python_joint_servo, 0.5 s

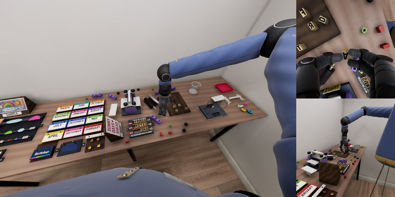R joints 101 19 -115 119 -72 -3 16, 605 -31 98, 4 -9 -100, -99 14 -5, 12, tips 0 -18 158, 15 16 160, -15 16 160. Torso joints 807. Base. Camera 135 9 754, 66 12 -74, 18 -98 0
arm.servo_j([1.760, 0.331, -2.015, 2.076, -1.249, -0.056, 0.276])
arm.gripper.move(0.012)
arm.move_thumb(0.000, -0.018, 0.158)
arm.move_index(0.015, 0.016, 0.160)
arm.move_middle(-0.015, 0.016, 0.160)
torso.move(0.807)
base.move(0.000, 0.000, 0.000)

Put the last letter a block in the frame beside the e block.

arm.servo_j([1.705, 0.091, -1.935, 2.136, -1.345, -0.064, 1.189])
arm.gripper.move(0.000)
arm.move_thumb(0.000, -0.016, 0.157)
arm.move_index(0.015, 0.013, 0.159)
arm.move_middle(-0.015, 0.013, 0.159)
torso.move(0.805)
